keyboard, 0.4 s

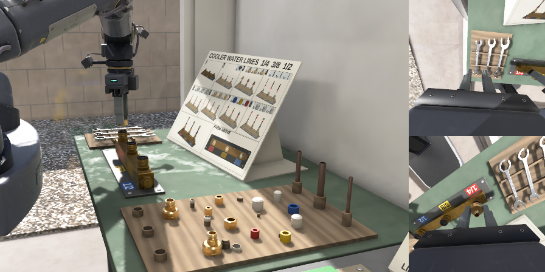R -215 248 1113, 0 100 0, 9 0 100, 30. L -264 181 1326, 0 100 0, 35 0 -94, 24. Base. Camera 1131, 0 26 97, 100 -1 0

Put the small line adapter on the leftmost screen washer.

R> f12 q9 x30
